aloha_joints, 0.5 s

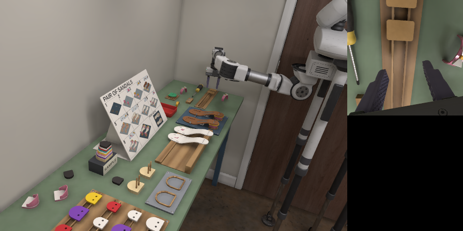R joints -16 95 93 89 -96 -92 1, 730 -247 80, -3 8 -100, -96 -29 0, 52. Torso joints 602. Base. Camera 373 1486 761, 29 -83 -47, -92 -38 11
[-0.284, 1.665, 1.616, 1.550, -1.669, -1.614, 0.019, 0.47, 0.602, 0.000, 0.000, 0.000]

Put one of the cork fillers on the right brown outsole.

[-0.076, 1.619, 1.626, 1.358, -1.615, -1.543, 0.294, 0.47, 0.602, 0.000, 0.000, 0.000]
